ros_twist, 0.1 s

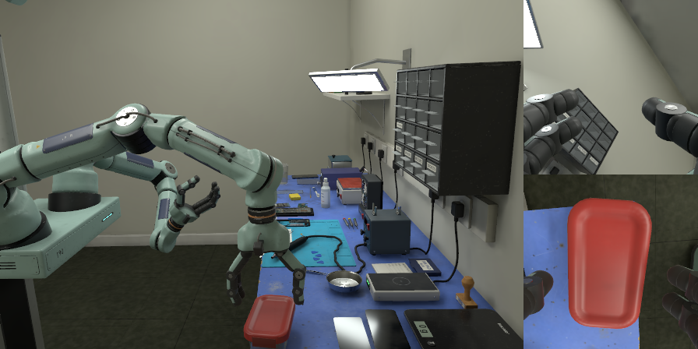R 760 -362 113, 3 0 -100, -99 14 -3, 113, tips 0 -70 176, 15 66 178, -15 66 178. L 518 219 226, 64 -7 77, -66 -56 50, 62, tips 0 43 177, 15 -41 178, -15 -41 178. Camera 809 -1194 572, -6 97 -22, 100 5 -4

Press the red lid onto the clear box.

right_twist: {linear: {x: -0.079, y: 0.016, z: 0.100}, angular: {x: -0.04, y: -0.32, z: 0.02}}
right_gripper: {position: 0.115}
right_thumb: {thumb_x: 0.000, thumb_y: 0.000, thumb_z: 0.000}
right_index: {index_x: 0.000, index_y: 0.000, index_z: 0.000}
right_middle: {middle_x: 0.000, middle_y: 0.000, middle_z: 0.000}
left_twist: {linear: {x: 0.000, y: 0.000, z: 0.000}, angular: {x: 0.00, y: 0.00, z: 0.00}}
left_gripper: {position: 0.062}
left_thumb: {thumb_x: 0.000, thumb_y: 0.000, thumb_z: 0.000}
left_index: {index_x: 0.000, index_y: 0.000, index_z: 0.000}
left_middle: {middle_x: 0.000, middle_y: 0.000, middle_z: 0.000}
